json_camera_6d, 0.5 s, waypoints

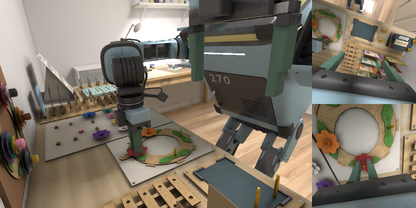R -54 117 517, 7 94 33, 49 25 -83, 19. L 101 -36 260, 7 94 33, 55 24 -80, 110. Base. Camera 298, -7 -94 -33
{"right": {"position": [-0.054, 0.117, 0.517], "rotation": [0.869, -0.217, 0.445, 0.490, 0.253, -0.834], "gripper": 0.019}, "left": {"position": [0.101, -0.036, 0.260], "rotation": [0.833, -0.234, 0.501, 0.549, 0.239, -0.801], "gripper": 0.110}, "base": [0.000, 0.000, 0.000]}

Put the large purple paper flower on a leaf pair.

{"right": {"position": [-0.069, 0.085, 0.517], "rotation": [0.869, -0.218, 0.444, 0.490, 0.252, -0.835], "gripper": 0.019}, "left": {"position": [0.101, -0.036, 0.260], "rotation": [0.834, -0.233, 0.501, 0.548, 0.239, -0.801], "gripper": 0.110}, "base": [0.000, 0.000, 0.000]}
